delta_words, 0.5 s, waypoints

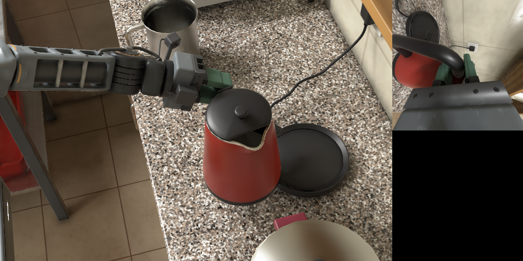R -18 874 738, 92 38 6, 37 -91 18, 27. Camera 1121, -6 80 59, 100 8 0

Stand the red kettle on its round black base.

R right 105 down 4 away 50 tipnear 1 ccw 11 tipright 1 close 27
